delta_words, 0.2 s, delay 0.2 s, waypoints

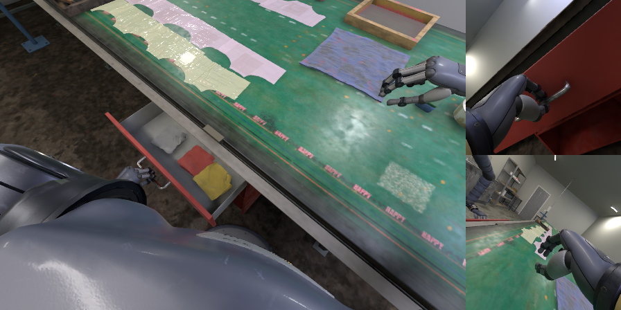R 378 336 339, -51 82 27, -73 -57 38, 21, tips 15 29 124, 23 65 125, 6 65 125, -10 40 66, -21 39 60. L -313 696 270, 44 76 47, -52 65 -56, 0, tips 15 -38 123, 21 -51 124, 7 -51 123, -10 -43 56, -22 -42 51. Base. Head 22 62. Camera 1348, 0 88 47, 100 0 0

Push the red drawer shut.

R right 1 tipaway 0 open 1t500500500i500500500m500500500r500500500l501500499 L right 7 up 6 away 9 tipaway 0t504470484i499511495m499506497r500500500l500500500 B500500500 E504500
